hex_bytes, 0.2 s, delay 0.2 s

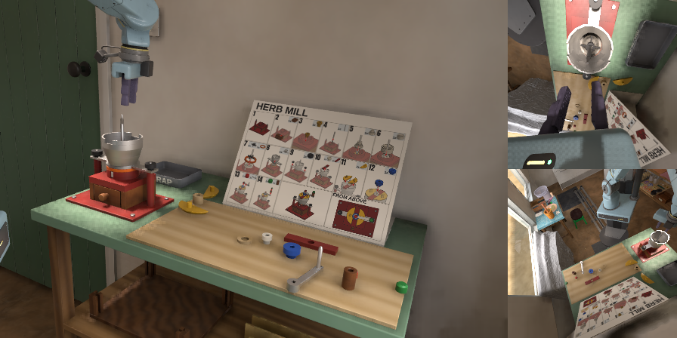R -286 160 1006, -8 100 0, 10 0 100, 33. Base. Camera 429, 2 30 95, 100 -7 0

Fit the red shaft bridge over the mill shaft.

67A6D97D086286250C7F8800800800
